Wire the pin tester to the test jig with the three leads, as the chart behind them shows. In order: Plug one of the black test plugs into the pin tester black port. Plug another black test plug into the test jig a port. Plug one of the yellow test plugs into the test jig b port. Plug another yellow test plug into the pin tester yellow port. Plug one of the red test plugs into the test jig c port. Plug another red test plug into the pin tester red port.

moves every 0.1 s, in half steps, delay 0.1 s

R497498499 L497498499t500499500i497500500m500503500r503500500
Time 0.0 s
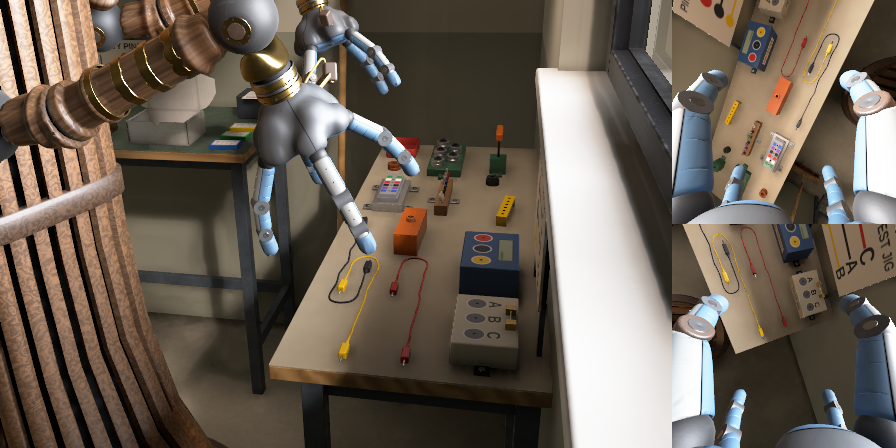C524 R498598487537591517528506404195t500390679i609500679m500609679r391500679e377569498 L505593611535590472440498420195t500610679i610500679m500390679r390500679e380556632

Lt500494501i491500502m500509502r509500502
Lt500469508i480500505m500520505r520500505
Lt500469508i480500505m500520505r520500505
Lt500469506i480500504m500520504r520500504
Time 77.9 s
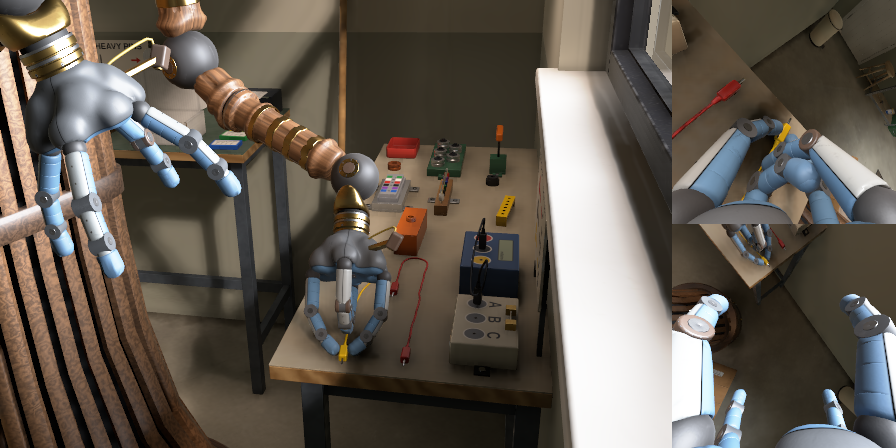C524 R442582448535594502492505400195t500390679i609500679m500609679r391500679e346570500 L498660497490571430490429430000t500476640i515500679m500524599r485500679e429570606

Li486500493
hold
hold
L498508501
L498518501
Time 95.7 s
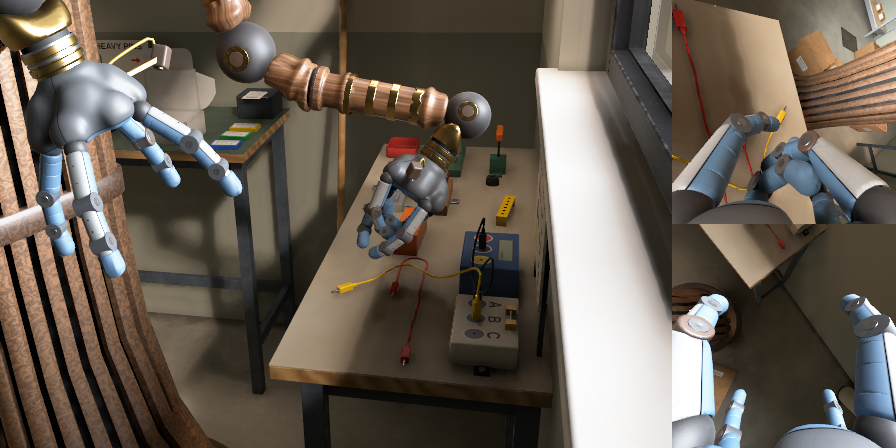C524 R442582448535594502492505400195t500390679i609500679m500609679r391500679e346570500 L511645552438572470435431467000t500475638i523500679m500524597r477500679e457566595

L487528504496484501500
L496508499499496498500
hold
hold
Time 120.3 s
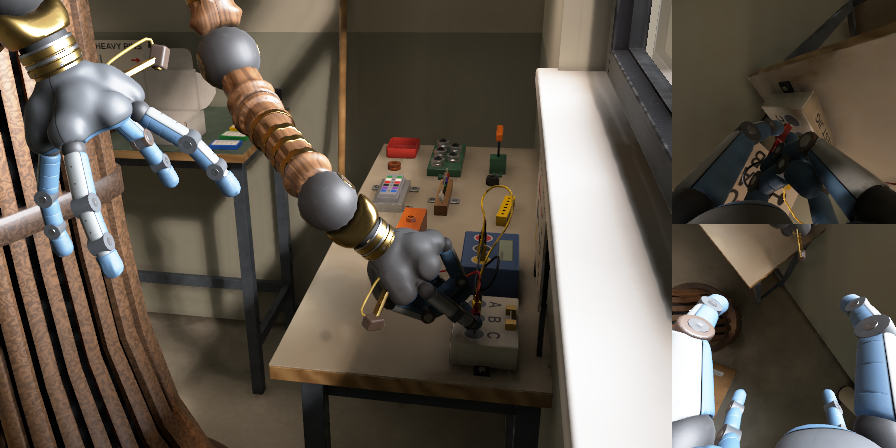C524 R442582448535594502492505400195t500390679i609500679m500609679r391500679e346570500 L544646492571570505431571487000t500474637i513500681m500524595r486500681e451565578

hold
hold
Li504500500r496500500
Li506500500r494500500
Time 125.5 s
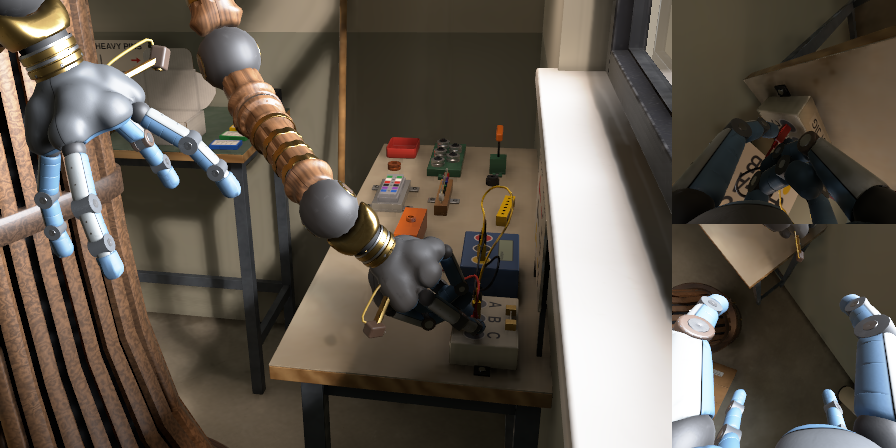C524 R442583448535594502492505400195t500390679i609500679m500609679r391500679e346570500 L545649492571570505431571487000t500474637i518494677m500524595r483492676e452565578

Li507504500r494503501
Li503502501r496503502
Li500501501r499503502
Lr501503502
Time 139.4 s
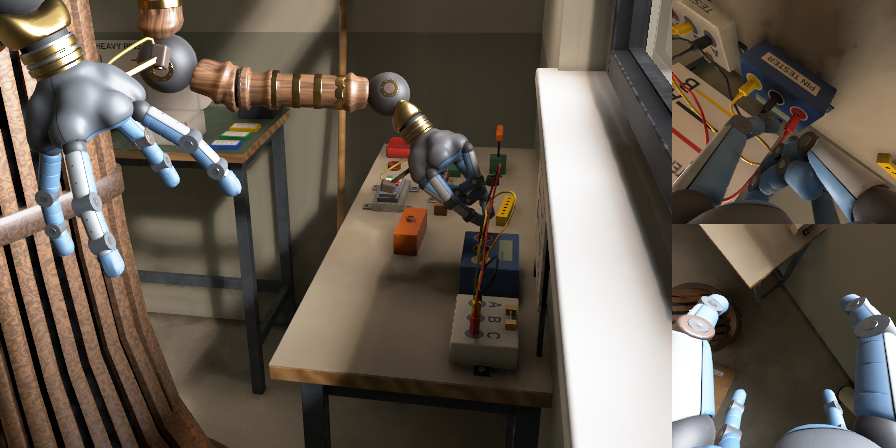C524 R442582448535594502492505400195t500390679i609500679m500609679r391500679e346570500 L563637567558570458439571535000t500473637i520500679m500524594r480500679e419570601

Li491500498r510500497
Li488500496r512500495
Li490500496r510500496
Li487501494r513500494
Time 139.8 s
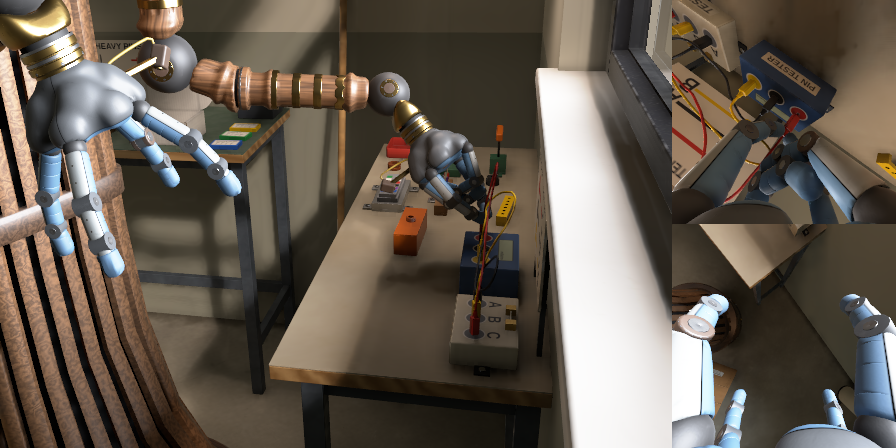C524 R442582448535594502492505400195t500390679i609500679m500609679r391500679e346570500 L563637567558570458439571535000t500473637i511500678m500525594r489500678e419570601

Li485501491r514500492
Li483502490r517500490
Li483502489r517500489
hold
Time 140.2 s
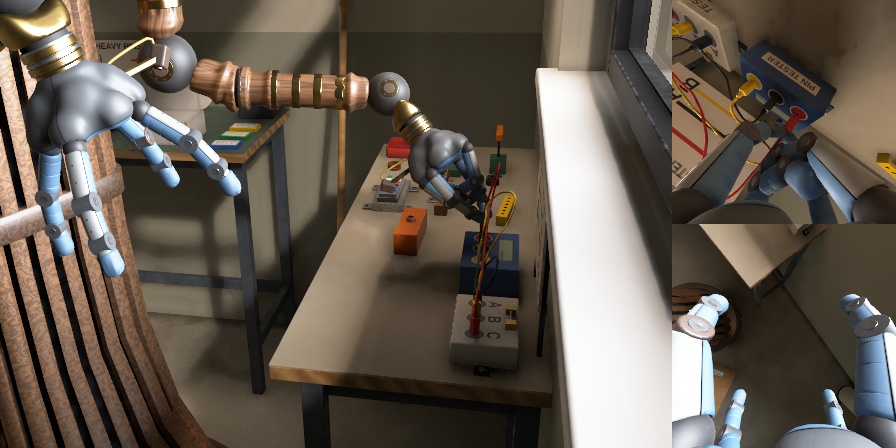C524 R442582448535594502492505400195t500390679i609500679m500609679r391500679e346570500 L563637567558570458439571535000t500473637i510500678m500524594r490500678e419570601

hold
L499508503
L499516503
L497522503500498500500
L495526504
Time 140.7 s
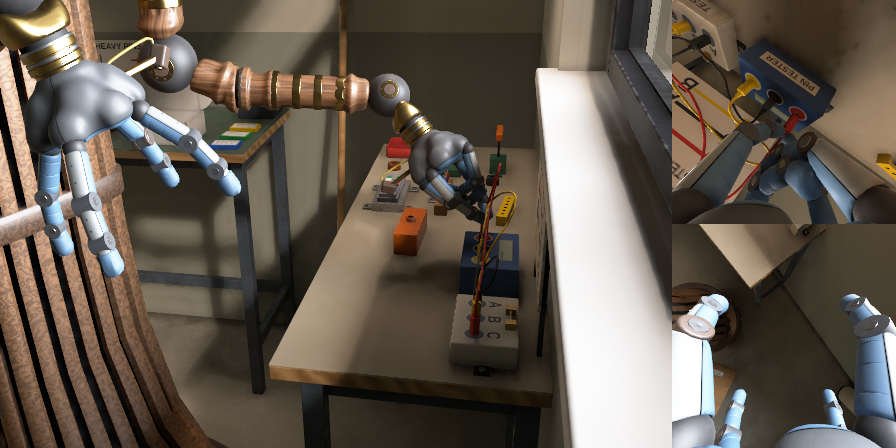C524 R442582448535594502492505400195t500390679i609500679m500609679r391500679e346570500 L563638567558570458440572535000t500473637i510497678m500524594r491498678e420570601

L495528504
L494532502i487510493r511509494
L496532501i484512491r516512491
L496534501r517512490
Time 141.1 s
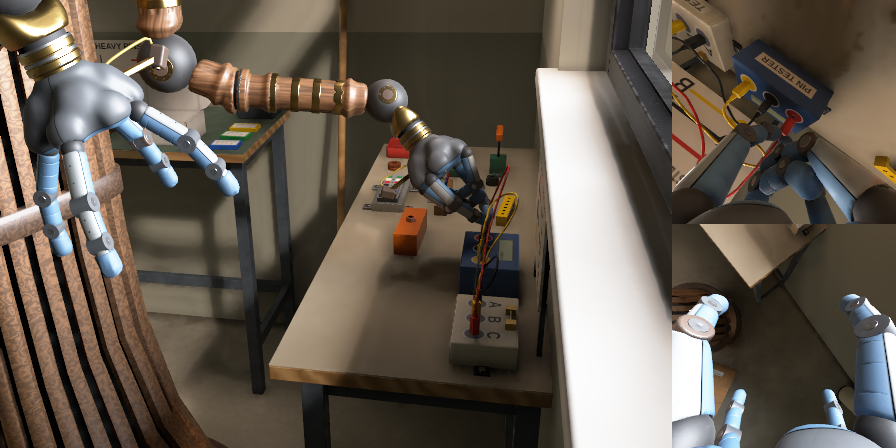C524 R441582448535594502492505400195t500390679i609500679m500609679r391500679e346570500 L563640568560569458440573534000t500473637i511492678m500524594r491492677e420570601

Li483513490r517512489
Li483513490
hold
hold
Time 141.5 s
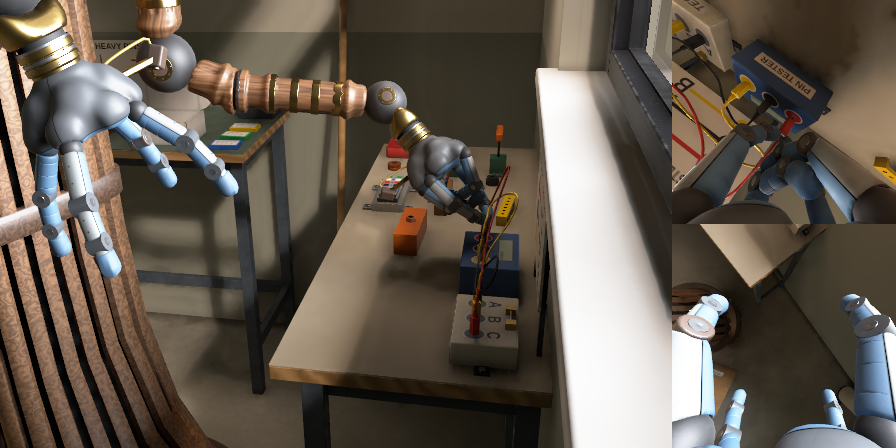C524 R441582448535594502492505400195t500390679i609500679m500609679r391500679e346570500 L563640568560568458441573534000t500473637i511491677m500524594r492492676e420570601

L492534501
L490536501
L492536501
L496532501
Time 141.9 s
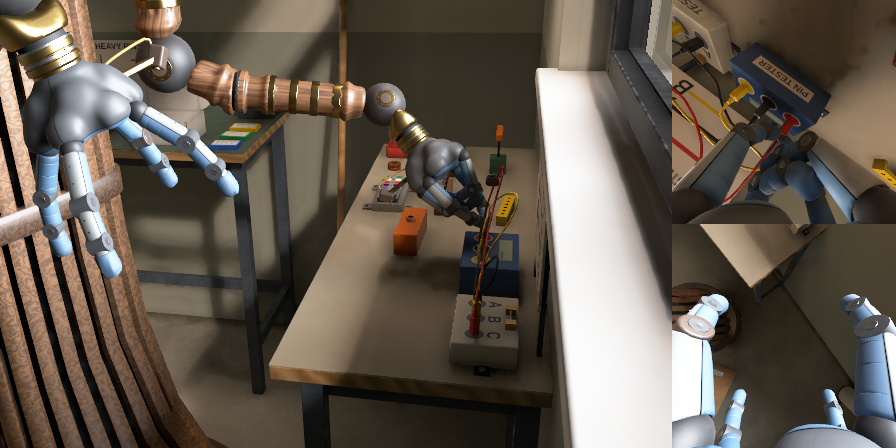C524 R441582448535594502492505400195t500390679i609500679m500609679r391500679e346570500 L563641568560568458441573534000t500473637i512492678m500525594r492492676e419570601

L496532501
L496532501
hold
hold
Li508500501r492500501
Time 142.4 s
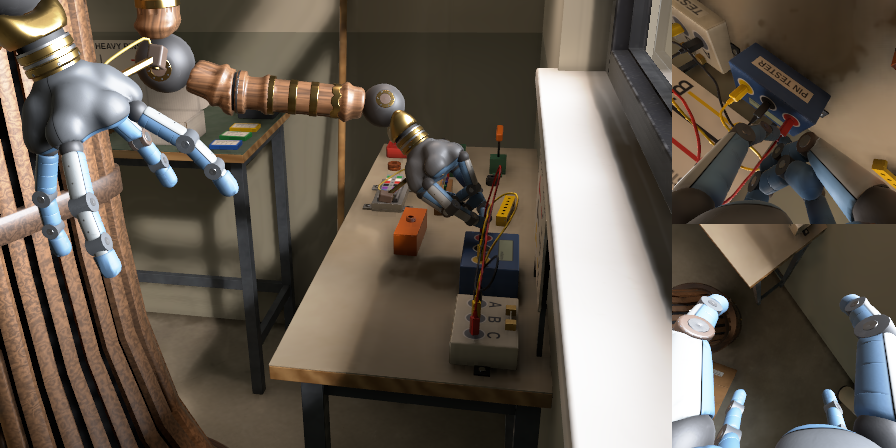C524 R441582448535594502492505400195t500390679i609500679m500609679r391500679e346570500 L562641568560568458441573534000t500473637i512491677m500524594r492491675e419570601

hold
Li508502501r492502501
Li508509501r492509501
Li508505500r492506500
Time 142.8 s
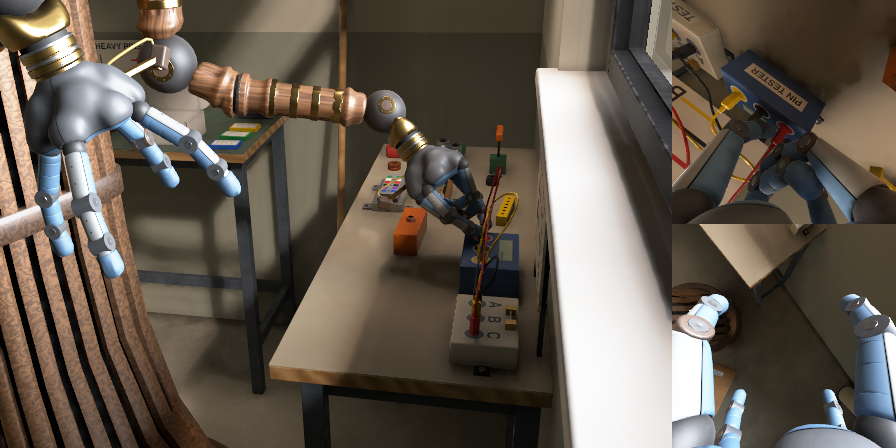C524 R442582448534594502492505400195t500390679i609500679m500609679r391500679e346570500 L562646568558570458439572534000t500473637i520491678m500524594r485491676e420571601

Li503505500r491505502
Lt500493486i500504501r494503504
Li498504501r498503503
hold
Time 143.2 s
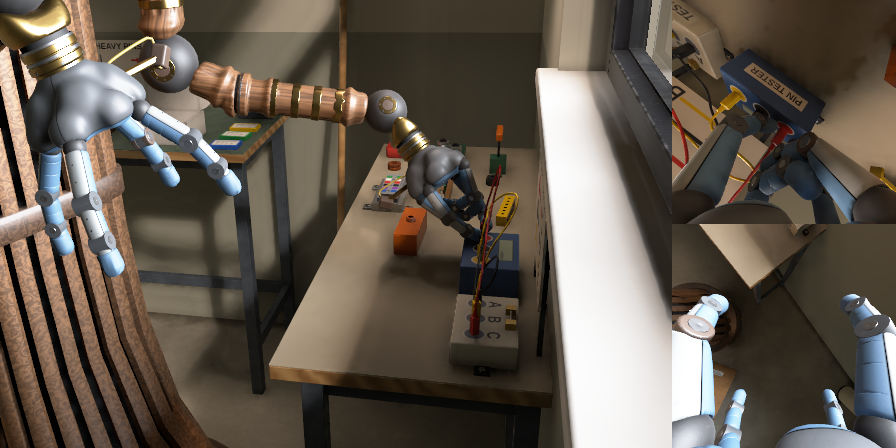C524 R442582448535594502492505400195t500390679i609500679m500609679r391500679e346570500 L562645568558570459439571535000t500473637i524497678m500524594r477497678e420570601

Lt500492484i499502500r501502500
Lr501502500
Lt500493485r501504501
Lr500505501
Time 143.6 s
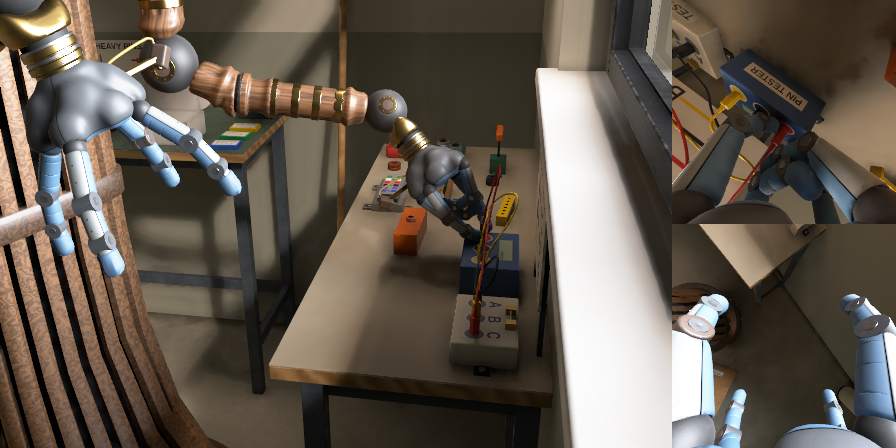C524 R442582448535594502492505400195t500390679i609500679m500609679r391500679e346570500 L562645568558570459439571535000t500473637i523499679m500525594r478499678e420570601

hold
Lr499506501
Lr498506501
Le503500509
Lt500492485r497506500
Lr496505500
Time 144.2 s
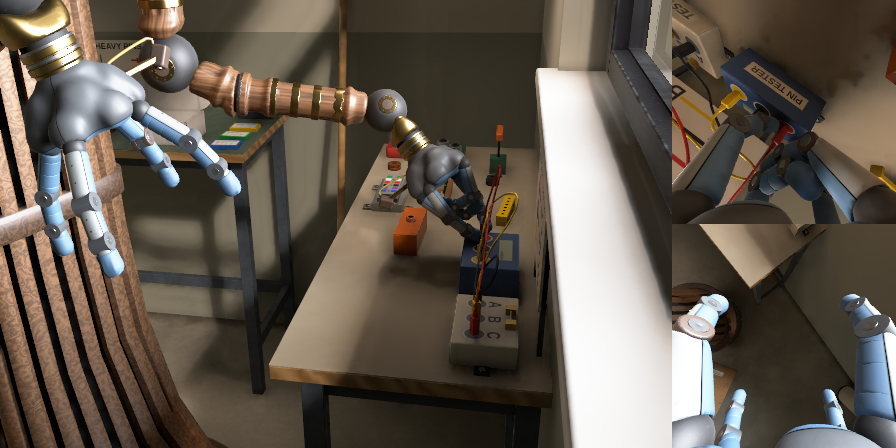C524 R442582448535594502492505400195t500390679i609500679m500609679r391500679e346570500 L562645568559570459439572535000t500474637i523499679m500525594r478500679e420570602

Le504500511
hold
Lr497504501
L497502503500500500500r498503502e503500509
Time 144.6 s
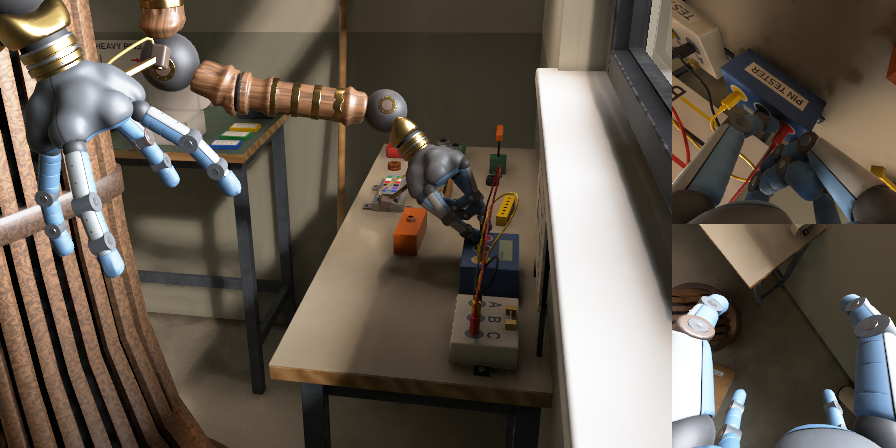C524 R442582448535594502492505400195t500390679i609500679m500609679r391500679e346570500 L562645568558570459439571535000t500473637i523499679m500525594r477500678e420570603

Lr499503502e504500513
L491498505r501503502
L475482519r501503502
L456464533r502503501
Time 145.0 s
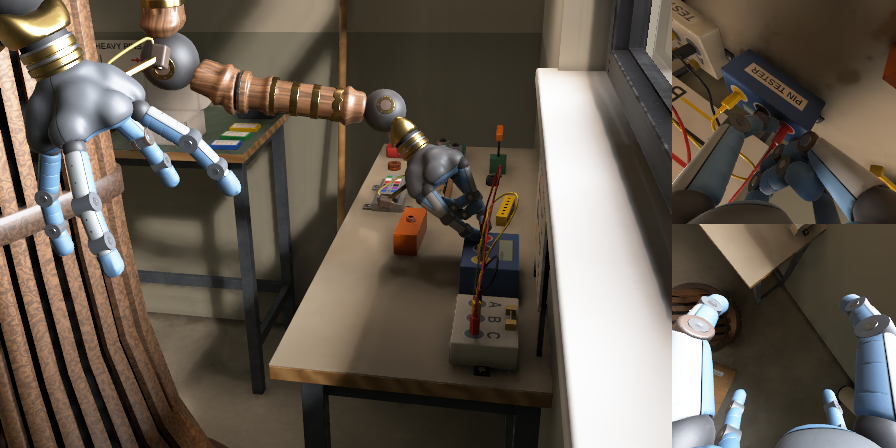C524 R442582448535594502492505400195t500390679i609500679m500609679r391500679e346570500 L562645568558570459440572535000t500473637i523499679m500525594r477500679e419570606

L439446545r501499499
L428434551r500498498
L427426552
L432424550e429482534
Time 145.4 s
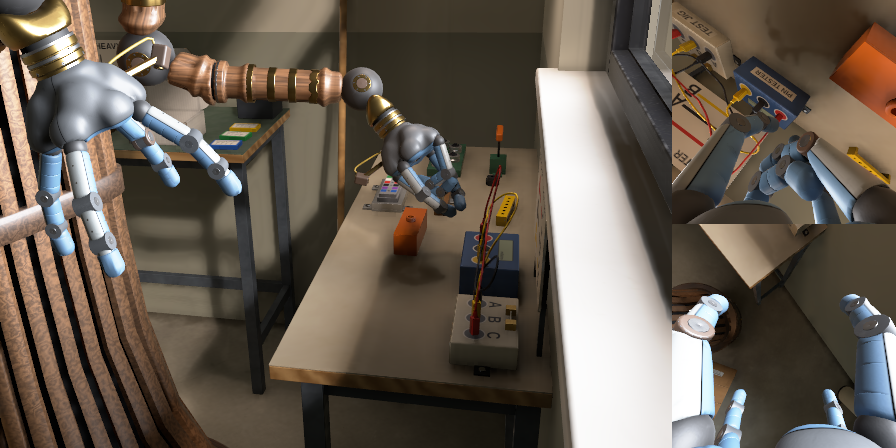C524 R442582448535594502492505400195t500390679i609500679m500609679r391500679e346570500 L549634577558570459439571535000t500473637i523500679m500525594r479502679e405568611

L439426545r499499500
L448432540r500499500
L458444531
L470460523e472486522
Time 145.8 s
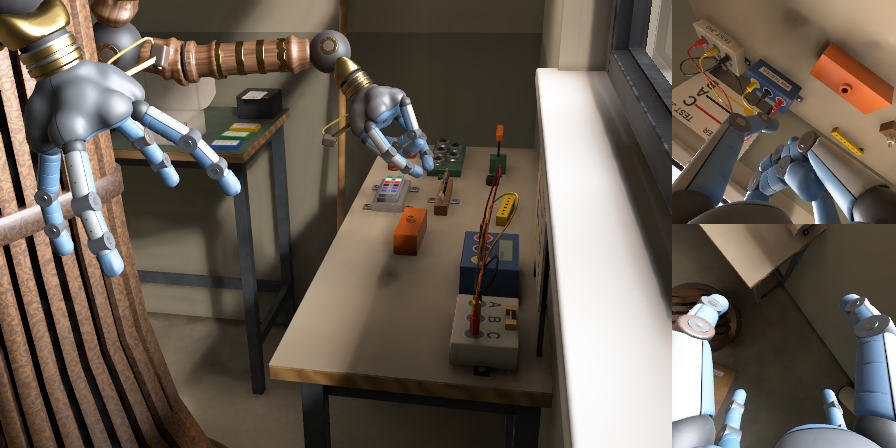C524 R442582448535594502492505400195t500390679i609500679m500609679r391500679e346570500 L535618587558570459439571535000t500473637i523500679m500525593r478500679e390564617

L485478511e487492519
L495492504
hold
hold
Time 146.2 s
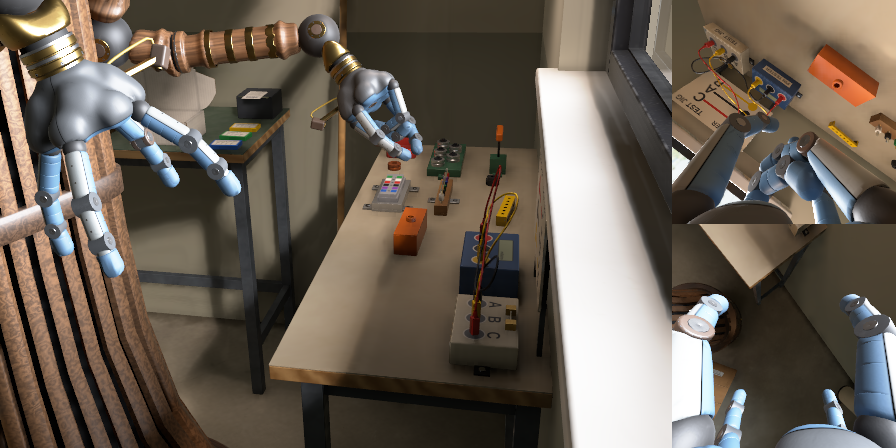C524 R442582448535594502492505400195t500390679i609500679m500609679r391500679e346570500 L532613590558570459439571535000t500473637i523500679m500525594r478500679e386562620

hold
hold
hold
hold
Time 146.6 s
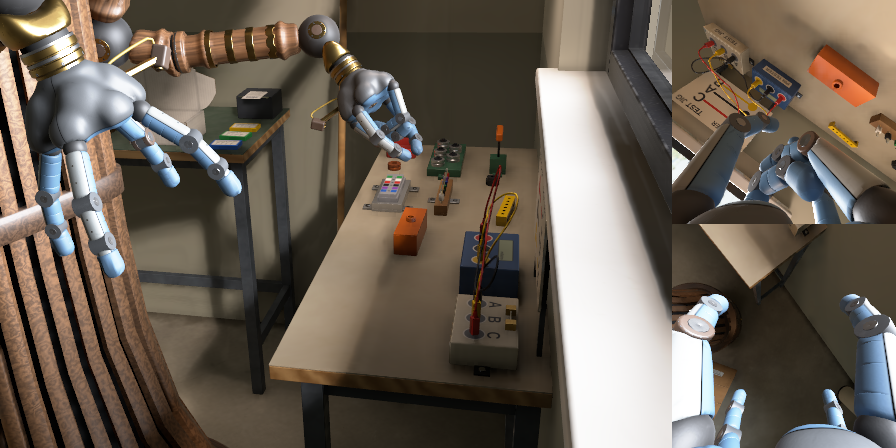C524 R442582448535594502492505400195t500390679i609500679m500609679r391500679e346570500 L532613590558570459439571535000t500473637i523500679m500525593r478500679e386562620

hold
hold
hold
hold
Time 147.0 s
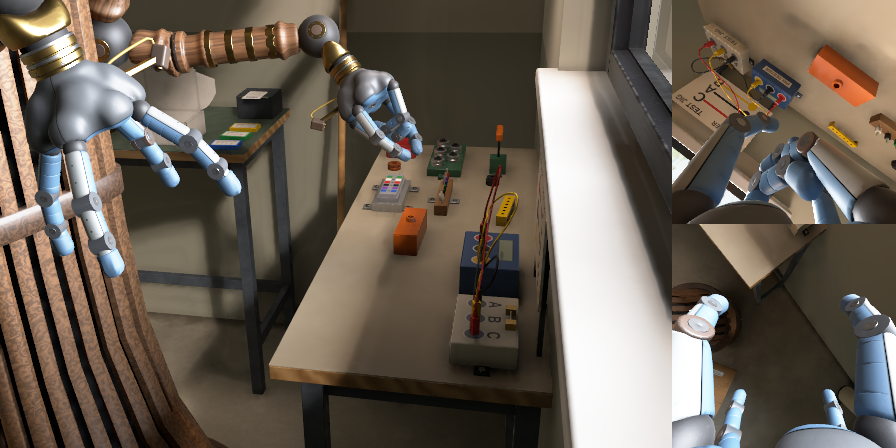C524 R442582448535594502492505400195t500390679i609500679m500609679r391500679e346570500 L532613590558570459439571535000t500473637i523500679m500524594r478500679e386562620

done
